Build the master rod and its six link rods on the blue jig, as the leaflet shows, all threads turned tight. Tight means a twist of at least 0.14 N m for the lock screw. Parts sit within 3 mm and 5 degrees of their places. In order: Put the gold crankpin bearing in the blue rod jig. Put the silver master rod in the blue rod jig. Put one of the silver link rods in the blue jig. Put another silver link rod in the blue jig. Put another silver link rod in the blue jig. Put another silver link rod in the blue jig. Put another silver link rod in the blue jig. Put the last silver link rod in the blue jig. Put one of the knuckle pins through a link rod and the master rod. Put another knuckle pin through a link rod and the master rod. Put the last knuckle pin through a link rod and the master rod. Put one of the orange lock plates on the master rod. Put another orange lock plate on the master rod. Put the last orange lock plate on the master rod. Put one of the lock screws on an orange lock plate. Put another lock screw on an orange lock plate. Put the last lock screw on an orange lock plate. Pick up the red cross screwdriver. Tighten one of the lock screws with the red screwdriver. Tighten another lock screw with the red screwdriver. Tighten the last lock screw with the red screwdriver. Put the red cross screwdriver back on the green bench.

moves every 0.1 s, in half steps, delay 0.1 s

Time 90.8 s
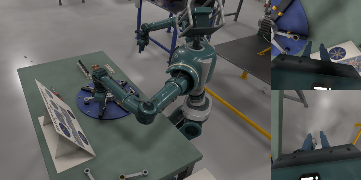C537 R523713661490598518553490584028e600649674 L466707479500600500491500400028e522666430

hold
hold
E501500
E510499
E529499
E556499
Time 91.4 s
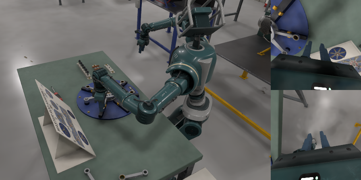C537 R523713661490598518553490584028e599649674 L466707479500600500491500400028e522666430

E586498
E613498
E635497
E652497
E663497
